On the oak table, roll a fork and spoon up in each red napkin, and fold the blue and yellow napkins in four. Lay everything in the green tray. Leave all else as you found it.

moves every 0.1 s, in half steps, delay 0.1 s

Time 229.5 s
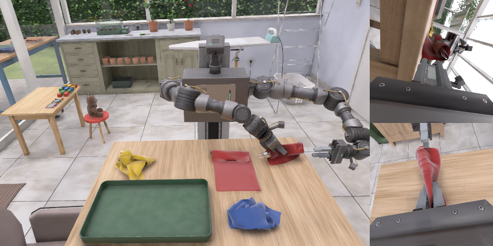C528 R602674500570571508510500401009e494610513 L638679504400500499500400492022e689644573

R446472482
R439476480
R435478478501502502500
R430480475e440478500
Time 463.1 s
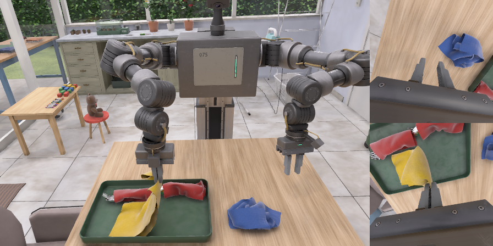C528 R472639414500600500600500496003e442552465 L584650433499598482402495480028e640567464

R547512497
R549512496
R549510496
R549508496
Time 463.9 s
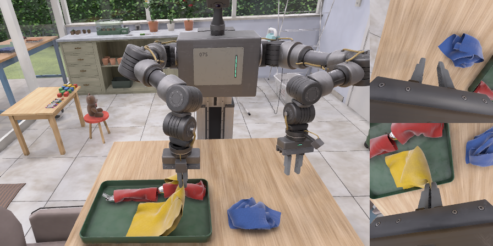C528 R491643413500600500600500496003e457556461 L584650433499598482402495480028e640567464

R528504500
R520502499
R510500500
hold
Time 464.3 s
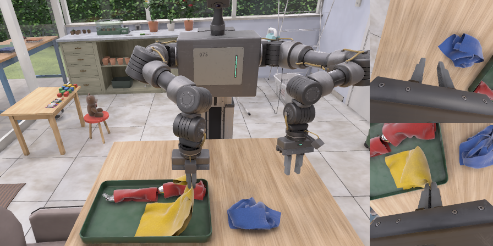C528 R497644413500600500600500496003e462557461 L584650433499598482402495480028e640567464

hold
hold
R500500500
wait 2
R508500501
R517500502
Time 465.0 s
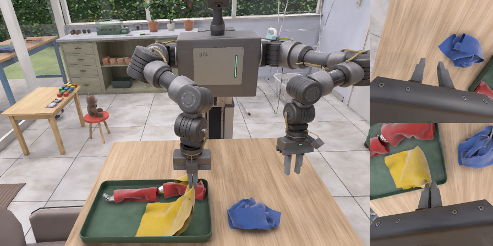C528 R498644413500600500600500496003e463557461 L584650433499598482402495480028e640567464

R527500501
R533500499
R540502498
R541502500
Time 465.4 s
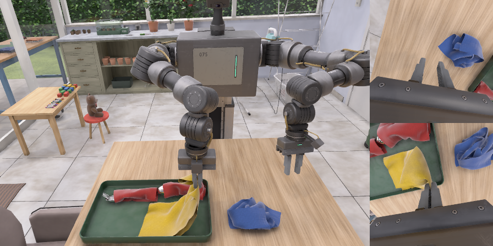C528 R502644413500600501600500496003e467558460 L584650433499598482402495480028e640567464

R537502501
R531500500
R526500500
R517502499
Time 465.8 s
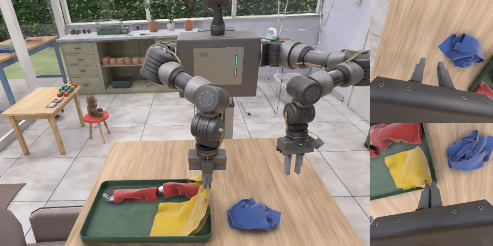C528 R510644413500600500600500496003e474559461 L584650433499598482402495480028e640567464

R504508499
R493514501
R483520501
R478526502
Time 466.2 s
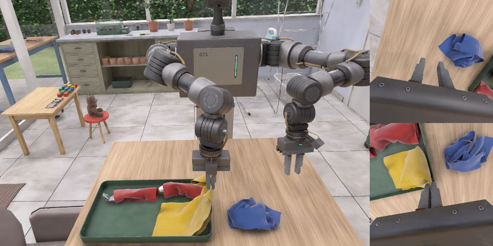C528 R512646413500600500600500496003e476560461 L584650433499598482402495480028e640567464

R476528502
R473530502
R471530503
R468530503
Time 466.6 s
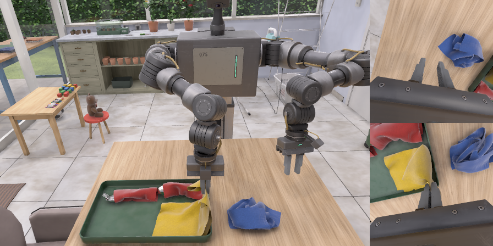C528 R507651413500600500600500496003e472563460 L584650433499598482402495480028e640567464

R468528503
R467528501
R468528503
R467526501
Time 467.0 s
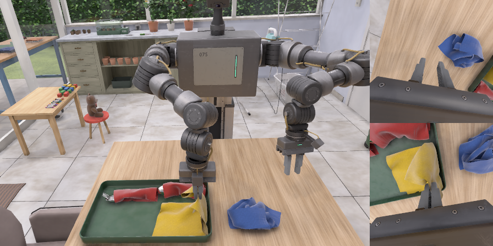C528 R501657413500600500600500496003e466566459 L584650433499598482402495480028e640567464

R466526502
R466526502
R466526502
R464524501
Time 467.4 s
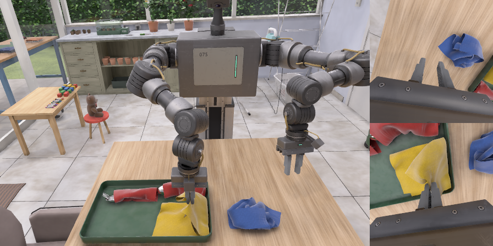C528 R494662414500600500600500496003e461569459 L584650433499598482402495480028e640567464

R464524501
R464524501
R464524501
R464522501
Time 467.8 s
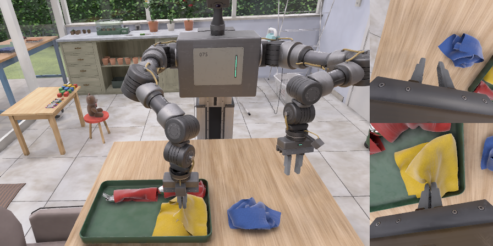C528 R488667414500600500600500496003e456572460 L584650433499598482402495480028e640567464

R468520503
R473516502
R480512501
R484508500
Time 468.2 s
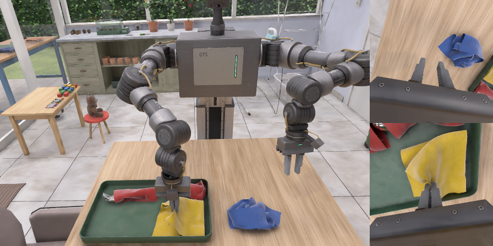C528 R481671414500600500600500496003e451574460 L584650433499598482402495480028e640567464

hold
R497502500
hold
hold
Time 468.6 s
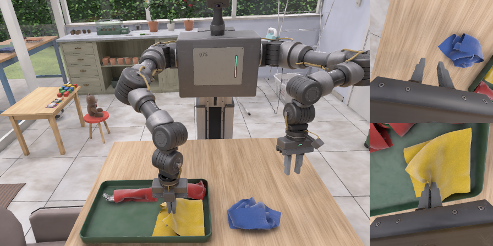C528 R479672414500600500600500496003e450575460 L584650433499598482402495480028e640567464

hold
hold
R491504502
R484508503
R478516502
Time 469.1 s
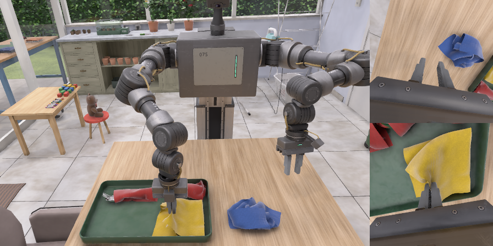C528 R479673414500600500600500496003e450575460 L584650433499598482402495480028e640567464

R480520501
R484524500
R493528501
R500532500
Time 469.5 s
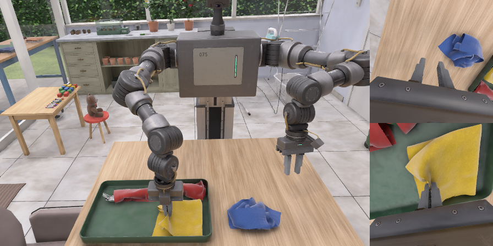C528 R475676414500600500600500496003e448577461 L584650433499598482402495480028e640567464

R503534500
R503532500
R503528500
R502520499
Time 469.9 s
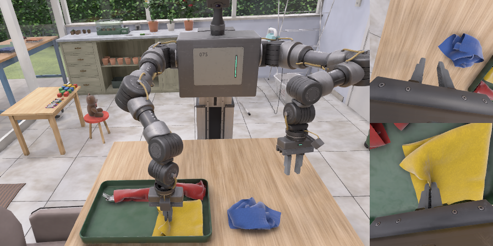C528 R475683414500600501600500496003e449582461 L584650433499598482402495480028e640567464

R502514499
hold
hold
R500504500
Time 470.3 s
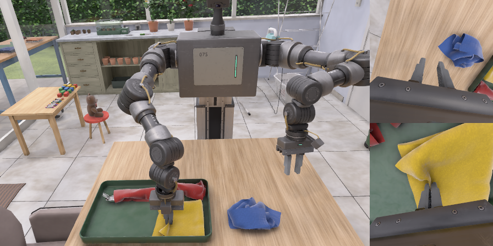C528 R476686414500600500600500496003e451585461 L584650433499598482402495480028e640567464

R498504501500500500510
R496502501500500500506
R493502501500500500510
R493504501
R491504502500500500512
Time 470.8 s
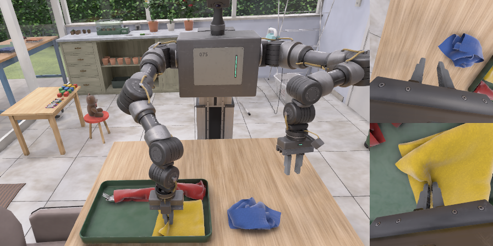C528 R475686414500600500600500496007e450584461 L584650433499598482402495480028e640567464

R490502500
R490504500500500500506
R490504500
R491502502500500500506
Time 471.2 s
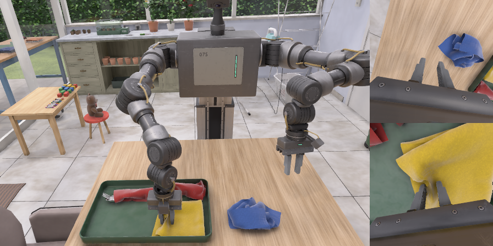C528 R474686414500600500600500496025e449584461 L584650433499598482402495480028e640567464

R488504502
R490504500500500500505
R490504500
R491504502
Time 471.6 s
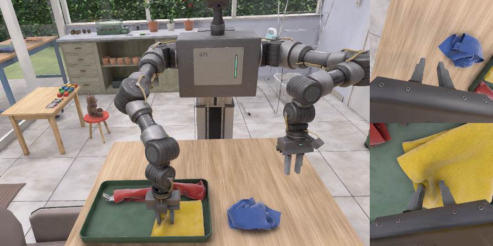C528 R473686414500600500600500496036e448584461 L584650433499598482402495480028e640567464

hold
hold
hold
R497496500e502488499
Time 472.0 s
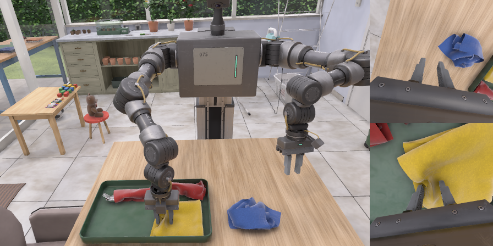C528 R472686414500600500600500496036e447584461 L584650433499598482402495480028e640567464

R497490500501500502503
R497482500
R496476501500500500500
R491474502
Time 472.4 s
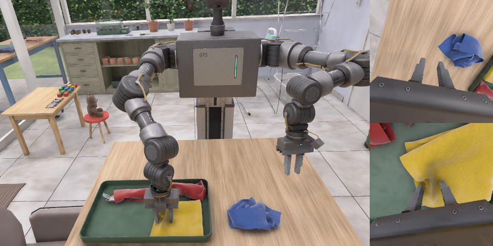C528 R471683414500600500600500496039e447582461 L584650433499598482402495480028e640567464

R487476503
R484478503
R483482504
R485488504
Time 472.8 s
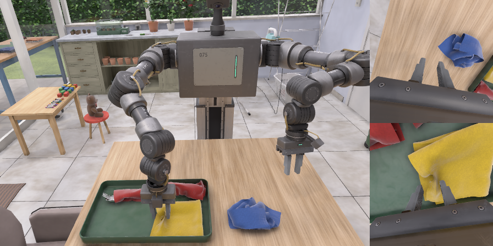C528 R469679415500600500600500496039e444578462 L584650433499598482402495480028e640567464

R488492502
R493496501
hold
hold
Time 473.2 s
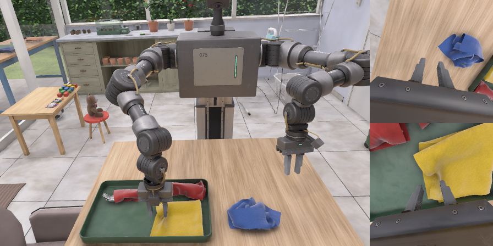C528 R467677415500600500600500496039e441577462 L584650433499598482402495480028e640567464

hold
R507500502500500500497
R515500506500500500495
R525500508
R529502510500500500495
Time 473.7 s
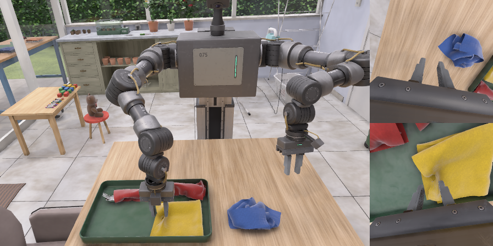C528 R469678416500600500600500496034e442577462 L584650433499598482402495480028e640567464

R526502510
R522504508
R514508504501500502500
R508514504
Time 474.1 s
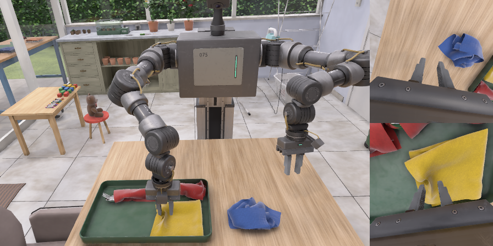C528 R474678417500600500600500496029e444577462 L584650433499598482402495480028e640567464

R503522503
R500530503
R500530503
R500524500
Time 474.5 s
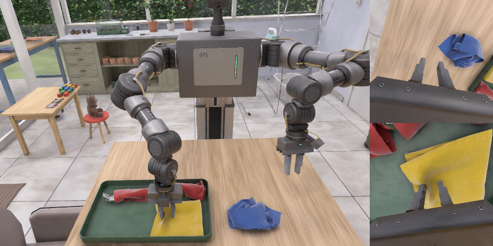C528 R474683418499600501600501496029e446580461 L584650433499598482402495480028e640567464

R500518500
R500514500498500501505
R497506500
R494504499500500500511
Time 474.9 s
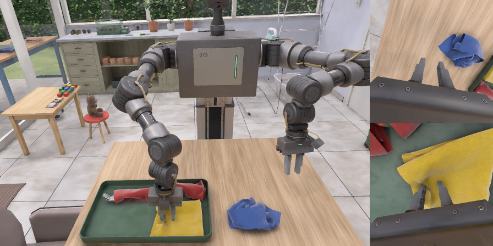C528 R474686418499600500600501496034e447583461 L584650433499598482402495480028e640567464

R490504500
R490504500500500500506
R490504500
R490504500500500500506
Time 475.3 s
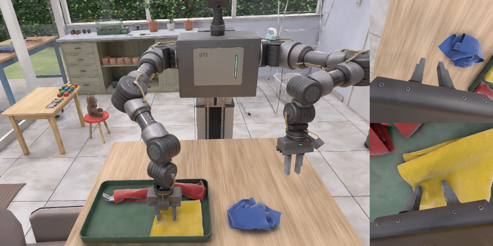C528 R473686418499600500600501497046e446583461 L584650433499598482402495480028e640567464

R488504502
R490504500500500500506
R490504500
R491504502
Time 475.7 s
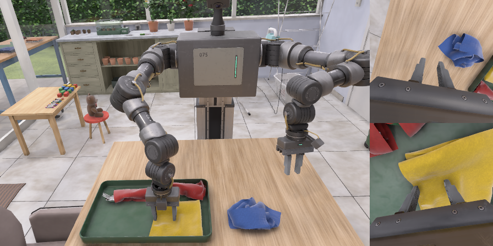C528 R472686418499600500600501497057e444582462 L584650433499598482402495480028e640567464

R493504501
hold
hold
hold
R497488500 L496506498503498500500
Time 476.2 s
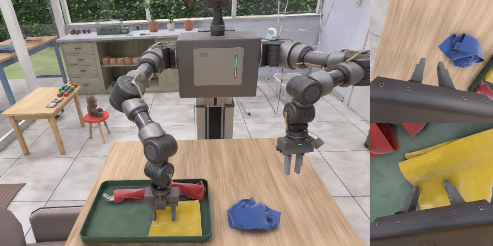C528 R471686418499600500600501497057e444582462 L584650433499598482402495480028e640567464

R498468501500500500497 L493512495e488496495
R501446504495498497500 L489520493506496501500e480494491
R505432512492494494495 L488522492506494501500e482494491
R508422525485488489500 L488524492506492501500e475496489
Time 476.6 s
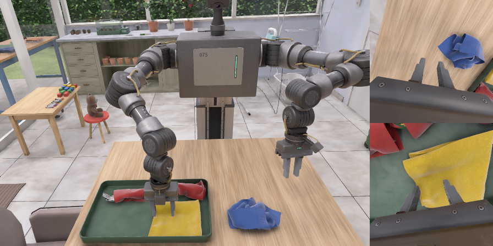C528 R471679419500600498600500497053e441578462 L583653432499599485403496478028e638567463

R511418535480484485497 L487526490506492501500e475494489
R512426542478482482500 L485528489507492502500e475500489
R513438541478480482500 L487530490507492502503
R515452537478480482500 L490530490508492501500
